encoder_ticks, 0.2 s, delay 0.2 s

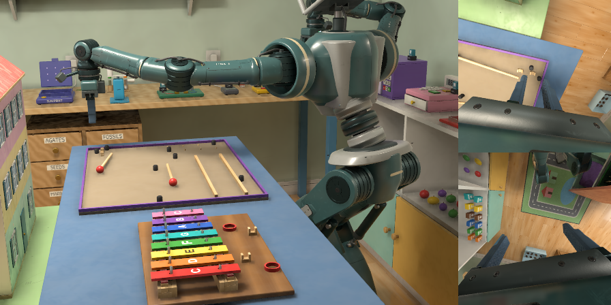R joints 138 59 -110 120 -59 97 -121, 340 -242 228, 0 0 -100, 0 100 0, 110. L joints 86 66 -62 40 -109 104 32, 444 658 120, 1 -1 -100, 87 -50 1, 31. Torso joints 248. Base. Camera -1231 1536 505, 73 -63 -26, -65 -76 -2
3620,2722,793,3418,1380,3154,669,110,3026,2795,1339,2503,805,3227,2410,31,248,0,0,2048

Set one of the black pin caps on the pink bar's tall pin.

3620,2722,793,3418,1380,3154,669,110,2943,2841,1347,2576,857,3183,2448,31,248,0,0,2048
